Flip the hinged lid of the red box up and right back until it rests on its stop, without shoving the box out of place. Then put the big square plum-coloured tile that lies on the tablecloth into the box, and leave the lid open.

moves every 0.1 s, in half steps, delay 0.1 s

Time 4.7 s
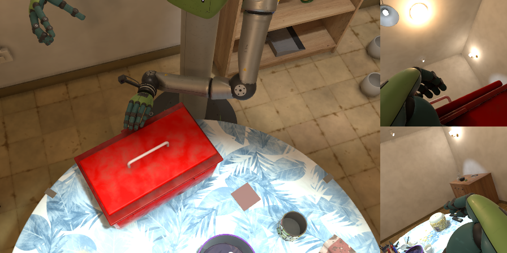C562 R425695427575536444452471417096t515488623i521606624m504606625r487607622l472604602e390752528 L458790404475534409502594535064t516493625i521414626m504414625r488413621l473411609e553779439

L504480481502500502500t498499500
L504472489504500501500
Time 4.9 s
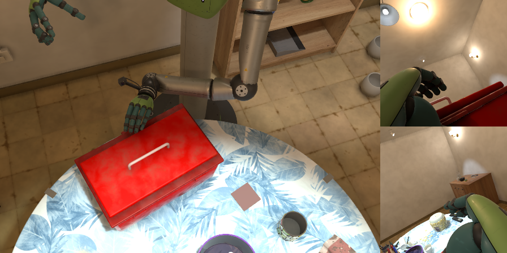C562 R425695427575536444452471417096t515488623i521606624m504606625r487607622l472604602e390752528 L458788401475535410502593535066t517495625i521414626m504414625r488413621l473411609e553778438

L505464493505498503500t497497500
L505454493506496507500t497498500i500499500l500501500
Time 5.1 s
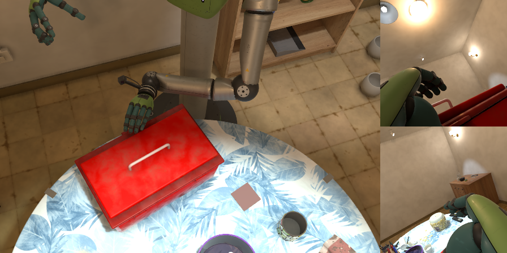C562 R425695427575536444452471417096t515488623i521606624m504606625r487607622l472604602e390752528 L458785400475536410501593537068t517497624i521414626m504414625r488413621l473411609e554777437

L511440485510496508500t498494500i500501500m500501500r500505500l500505500e508486480
L519426475515496511500t500488500i500505500m500503500r500506500l500506500e515480474
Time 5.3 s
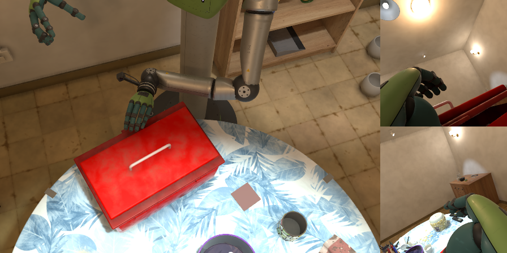C562 R425695427575536444452471417096t515488623i521606624m504606625r487607622l472604602e390752528 L459780399475538411498592540067t515496624i521414626m504414625r488414621l473412609e555777436

L526412461520496514500t501480499i500510499m500505499e518476471
L532410452522494516500t501473497i500513499m500507499l500501500e520476471
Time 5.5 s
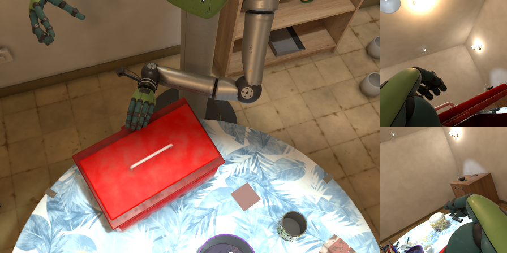C562 R425695427575536444452471417096t515488623i521606624m504606625r487607622l472604602e390752528 L461772396475543413493589546059t516490624i521417626m504416625r488418621l473417609e556775433

L536412449520494516500t500489499i500504500m500502500e518474471
L541412444520494518500t498507501i500498501m500502501r500502500e518472471
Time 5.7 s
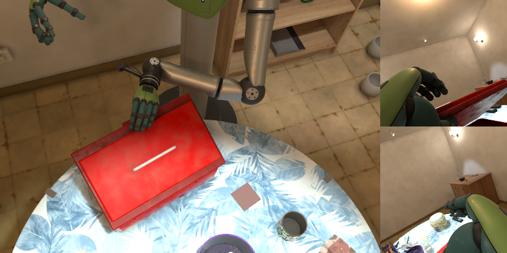C562 R425695427575536444452471417096t515488623i521606624m504606625r487607622l472604602e390752528 L465762391474548416487584553037t517475623i521426625m504420624r488419621l473417609e558772430

L544418439522494518500t498517502i500494501m500499501r499500500e518470471
L547426434522494518500t498511501i500499500m500503500r500503500l500503500e519470473
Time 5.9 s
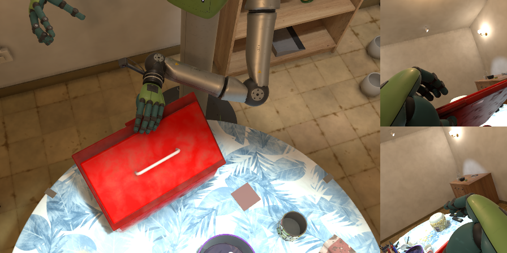C562 R425695427575536444452471417096t515488623i521606624m504606625r487607622l472604602e390752528 L469753385472553420480578559045t516482624i521423626m504420625r488420621l473417609e560769427

L551434427522494518500t499506500i500500499m500501500r500501500l500502500e523470474
L554442420522494518500t499505499i500502500e526470478
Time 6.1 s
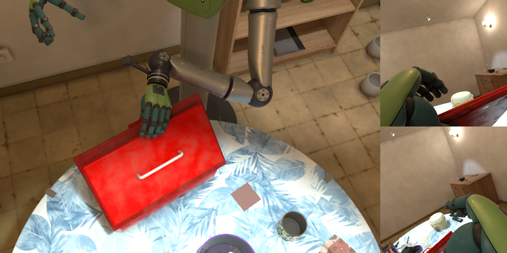C562 R424695427575536444452471417096t515488623i521606624m504606625r487607622l472604602e390752528 L474745377470558424474571565054t515490625i521422626m504421625r487421622l473419609e562766424

L555454418522494518500t500497500i500502500m500501500r500504500l500504500e526472480
L559462415522492518500t501484498i500507499m500503499r500506500l500506500e529474481
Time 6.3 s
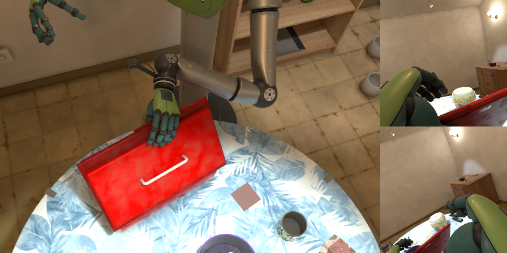C562 R425695427575536444452471417096t515488623i521606624m504606625r487607622l472604602e390752528 L480740368468563429468563570056t515494624i521423625m504422625r488421622l473419609e565763422

L562472412524492517500t502475497i500510498m500505499e528476486
L560480413522494518500t502471494i500513497m500507498e526478488
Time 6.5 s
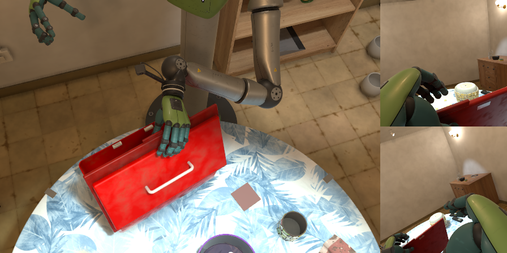C562 R425695427575536444452471417096t515488623i521606624m504606625r487607622l472604602e390752528 L486737359466567434462554575043t515484624i521427625m504424625r488426622l473424609e568760420

L558490413522494518500t501483497i500507499m500504500e524480490
L554498420520494518500t499512503i500491502m500498501r500497500l500497500e521482491
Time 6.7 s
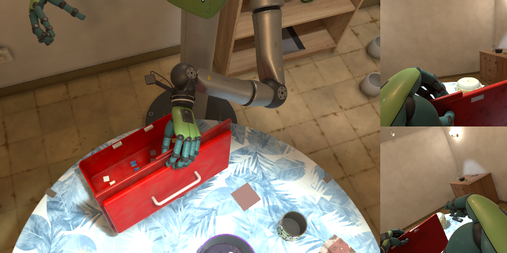C562 R425695427575536444452471417096t515488623i521606624m504606625r487607622l472604602e390752528 L493735350463570439457545578019t517466621i521435623m504428624r488427622l473425609e571757418

L550502429518494514500t498519504
L542506439515496513500
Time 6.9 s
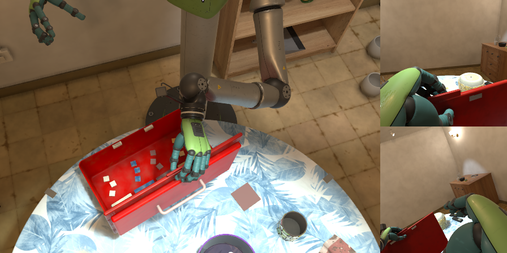C562 R425695427575536444452471417096t515488623i521606624m504606625r487607622l472604602e390752528 L498735341460572444453536581029t516472623i521429625m504427625r488425622l472423609e573755417

L534510449515496511500
L528512459512496508500t500501500
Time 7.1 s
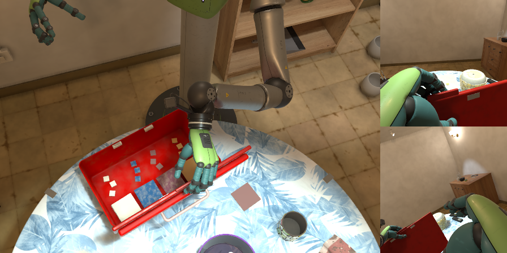C562 R425695427575536444452471417096t515488623i521606624m504606625r487607622l472604602e390752528 L502736335457574448450529582042t515481624i521424625m504425625r488424622l472422609e574754417

L522510468508496506500
L519510475505498505500
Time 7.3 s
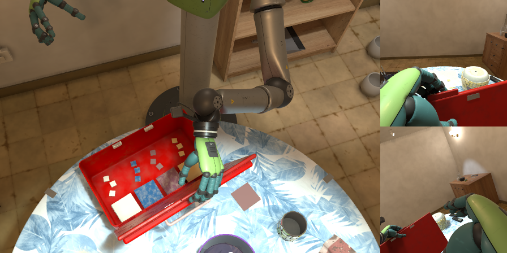C562 R425695427575536444452471417096t515488623i521606624m504606625r487607622l472604602e390752528 L505738331456575451449524582043t515482624i521424625m504425625r488424622l472422609e574753416

L513506483505498503500
L505504493
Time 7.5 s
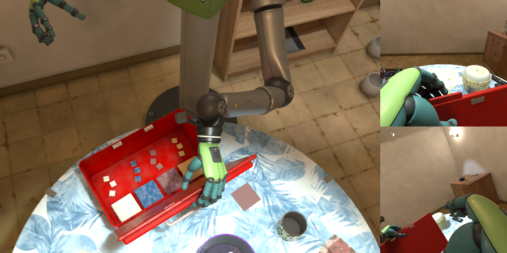C562 R425695427575536444452471417096t515488623i521606624m504606625r487607622l472604602e390752528 L507738329455575452448521582042t515482624i521424625m504425625r488424622l472422609e575753416

hold
hold
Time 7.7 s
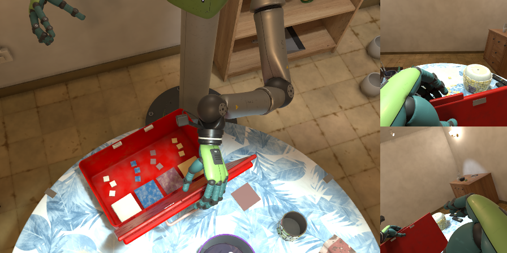C562 R425695427575536444452471417096t515488623i521606624m504606625r487607622l472604602e390752528 L507739328455575452447520582042t515482624i521424625m504425625r488424622l472422609e575753416

L503482495t500504500i500497500m500496500r500497500l500497500
L506460490t500503500i500498500
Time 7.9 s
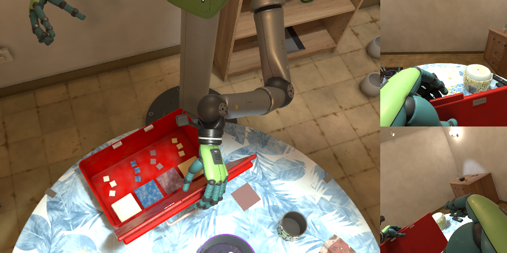C562 R425695427575536444452471417096t515488623i521606624m504606625r487607622l472604602e390752528 L507739328455575452447521582042t515482624i521424625m504425625r488424622l472422609e575753416

L511440487t500508500i500493500m500492500r500492500l501495500e498464480
L520432487t500502500i500498500m500498500r500498500l500498500
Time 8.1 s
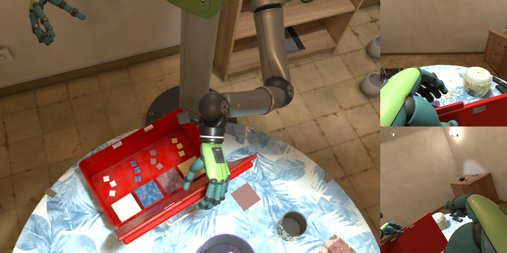C562 R425695427575536444452471417096t515488623i521606624m504606625r487607622l472604602e390752528 L508733327455575452447521582048t515485624i521422625m504421625r487421622l472419609e574751415

L540438503502500502500t500506500i500494500m500494500r500494500l500493500
L558456528t500502500i500498500m500498500r500498500l500497500
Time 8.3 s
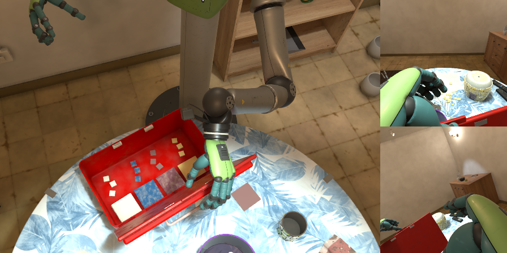C562 R425695427575536444452471417096t515488623i521606624m504606625r487607622l472604602e390752528 L510726326455575452447520582054t515488624i521419626m504419625r487418622l473417609e574746412

L575480551502500502500t500507500i500493500m500493500r500493500l500496500
L582502564504500501500t500502500i500498500m500499500r500498500l500499500e585512532
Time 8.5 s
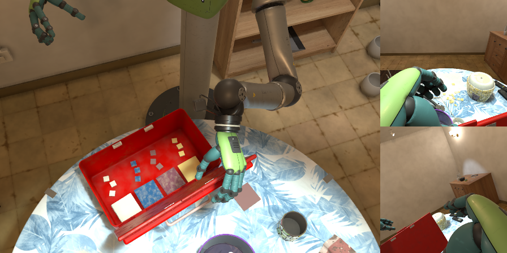C562 R425695427575536444452471417096t515488623i521606624m504606625r487607622l472604602e390752528 L518721330454575453447519582059t515490624i521416626m504416625r487416622l473413609e578745412

L583512569507498503500t500507500i500494500m500494500r500494500l500497500e591512541
L584514571t500502500i500498500m500498500r500498500l501499500
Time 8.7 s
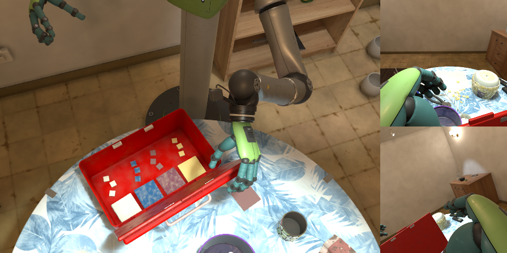C562 R425695427575536444452471417096t515488623i521606624m504606625r487607622l472604602e390752528 L527722337454576454446518582064t515493624i521413626m504414625r487413622l472412609e587746416

L584514573505500503500t500507500i500493500m500493500r500493500l500494498
L583516569507500503500t500502500i500498500m500498500r500498500l500496499
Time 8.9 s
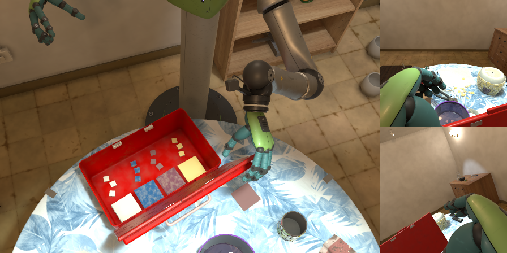C562 R425695427575536444452471417096t515488623i521606624m504606625r487607622l472604602e390752528 L536724345453576455445516582070t515495624i521411626m504411625r487410622l473410609e597748421

L583524568506500501500t500507500i500493500m500493500r500493500l499493497
L580536564506498501500t500503500i500498500m500497500r500498500l500497499
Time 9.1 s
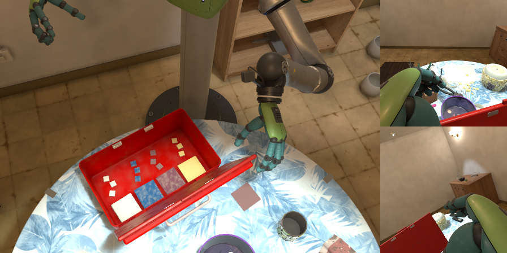C562 R425695427575536444452471417096t515488623i521606624m504606625r487607622l472604602e390752528 L545725352453576456445513583075t515498624i521408626m504408625r487407622l473407608e606749427

L571556554507498503500t500508500i500493500m500493500r500493500l500494497
L560576540507500503500t501503500i500497500m500497500r500497500l500498499
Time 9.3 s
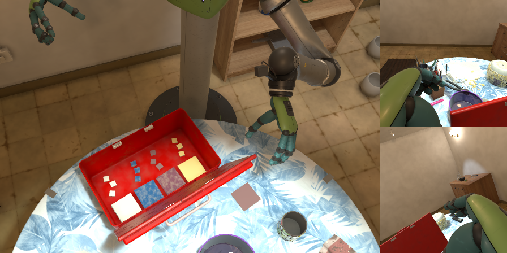C562 R425695427575536444452471417096t515488623i521606624m504606625r487607622l472604602e390752528 L553730359452577457444511582082t514502624i521405626m504405625r487404622l472403606e614751436

L548594524507498503500t501506500i500494500m500494500r500494500l500496498e513562587
L535604511507498503500t500503500e503556579
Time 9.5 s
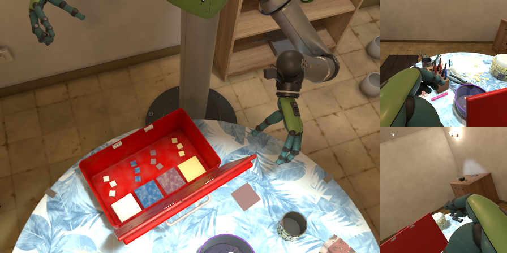C562 R425695427575536444452471417096t515488623i521606624m504606625r487607622l472604602e390752528 L559739363451577459444509583089t515505624i521401626m504402625r487401622l473403606e617758445

L522610499507498503500t500503499m500496500r500496500l499495498e495550571
L515610493504498501500t500502500i500499500e489542560
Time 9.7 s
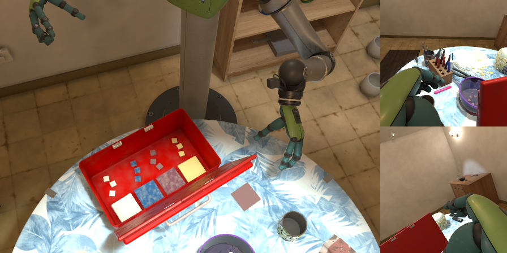C562 R425695427575536444452471417096t515488623i521606624m504606625r487607622l472604602e390752528 L562750363451578461444506583095t515508624i521398625m504398625r487398622l472399604e617764454

L510610490504498501500i500499500e485538553
L506610488504498501500e483534545
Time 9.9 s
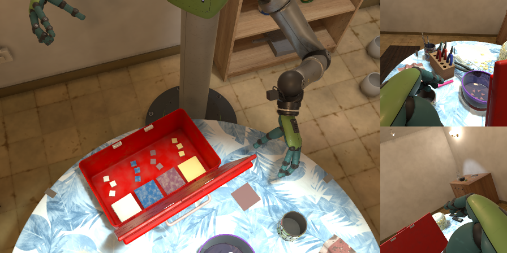C562 R425695427575536444452471417096t515488623i521606624m504606625r487607622l472604602e390752528 L564762363451578462443504582096t515509624i521397625m504397625r487397622l472399604e616769461

L499606488504498501500l500498499e480530537
L493598487m500499500r500499500e477528528
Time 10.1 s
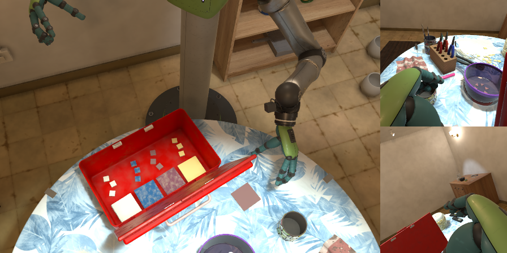C562 R425695427575536444452471417096t515488623i521606624m504606625r487607622l472604602e390752528 L564774361450578463443503582096t515510624i521397625m504397625r487396622l472399604e615772466

L489598486502500502500
L487592487
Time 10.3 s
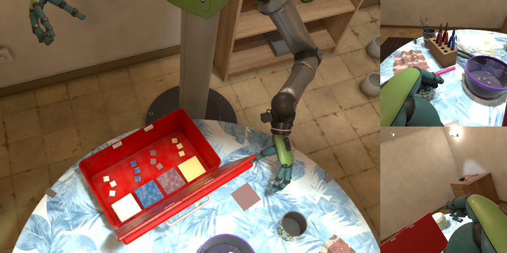C562 R425695427575536444452471417096t515488623i521606624m504606625r487607622l472604602e390752528 L563784360450579464443502582096t515510624i521397625m504397625r487396622l472398603e612775469

L485592487
L485586487500498500500
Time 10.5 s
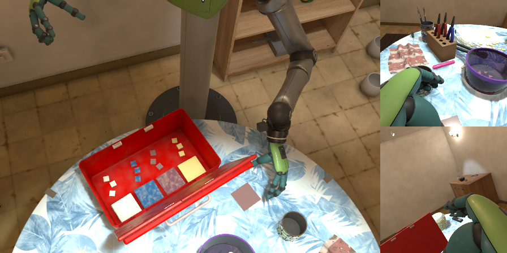C562 R425695427575536444452471417096t515488623i521606624m504606625r487607622l472604602e390752528 L561795359450579464443501582096t515510624i521397625m504396625r487396622l472397603e609778471

L487582489e473518506
L490576492
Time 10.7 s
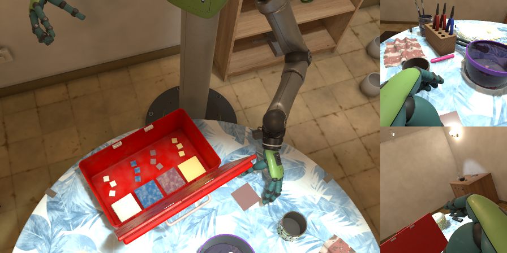C562 R425695427575536444452471417096t515488623i521606624m504606625r487607622l472604602e390752528 L560804357450579464443501582096t515510624i521397625m504396625r487396622l472397603e605781472

L495560497
L498544498
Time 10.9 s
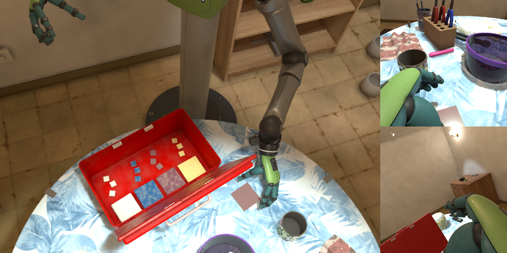C562 R425695427575536444452471417096t515488623i521606624m504606625r487607622l472604602e390752528 L559812357450579464443501582096t515510624i521397625m504396625r487396622l472397603e603782473

L500522500
L500508500
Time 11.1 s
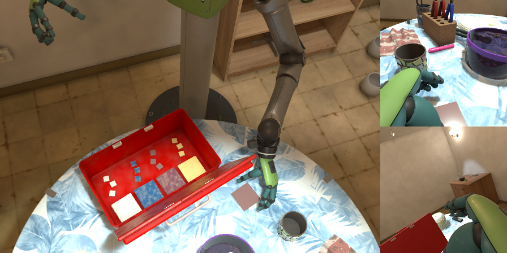C562 R425695427575536444452471417096t515488623i521606624m504606625r487607622l472604602e390752528 L559816356450579464443501582096t515510624i521397625m504396625r487396622l472397603e601783473

L500500500502500502500
L500500500
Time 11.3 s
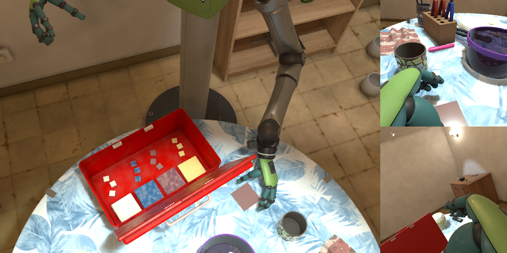C562 R425695427575536444452471417096t515488623i521606624m504606625r487607622l472604602e390752528 L559816357450579464443501582096t515510624i521397625m504396625r487396622l472397603e601784474

hold
hold
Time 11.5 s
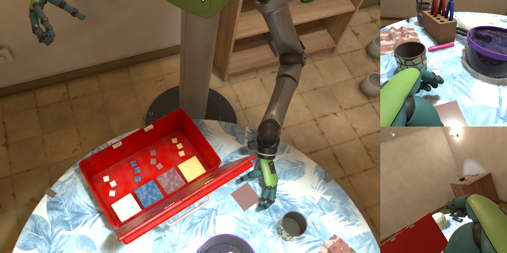C562 R425695427575536444452471417096t515488623i521606624m504606625r487607622l472604602e390752528 L559816357449579465443500582096t515510624i521397625m504396625r487396622l472397603e601783473

Li499499500m500507500r500502500
Lt500501500i497499499m500526495r500521500l501508504
Lt500502500i495498499m501549476r501553483l503535505
